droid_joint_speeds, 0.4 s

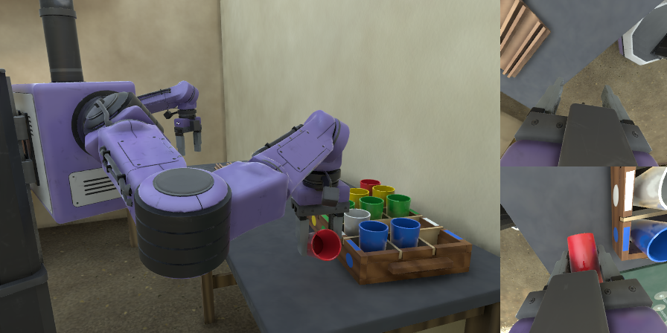R joints 128 110 54 127 -59 -118 0, 345 -430 74, 2 3 -100, 87 -50 0, 51. L joints 68 62 122 99 -51 -130 6, 512 333 129, 0 0 -100, -96 -26 0, 74. Torso joints 693. Base. Camera -138 -830 384, 61 75 -24, 77 -63 -3

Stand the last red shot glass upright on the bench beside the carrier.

[-0.18, -0.61, -0.11, 0.00, -0.04, -0.28, 0.43, 0.51, 0.00, 0.00, 0.00, 0.00, 0.00, 0.00, 0.00, 0.21, 0.000, 0.000, 0.000, 0.000]
